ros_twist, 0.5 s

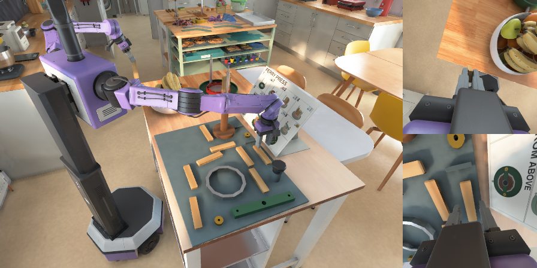R 454 -705 973, 0 1 -100, 87 -50 0, 41. L 448 213 1145, 34 -14 -93, -37 -93 0, 11. Base. Camera -318 -1001 1674, 58 51 -64, 65 -76 -1

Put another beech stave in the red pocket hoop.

right_twist: {linear: {x: -0.004, y: 0.001, z: -0.010}, angular: {x: 0.00, y: 0.00, z: -0.02}}
right_gripper: {position: 0.041}
left_twist: {linear: {x: 0.000, y: 0.000, z: 0.000}, angular: {x: 0.00, y: 0.00, z: 0.00}}
left_gripper: {position: 0.000}
cmd_vel: {linear: {x: 0.000, y: 0.000}, angular: {z: 0.000}}
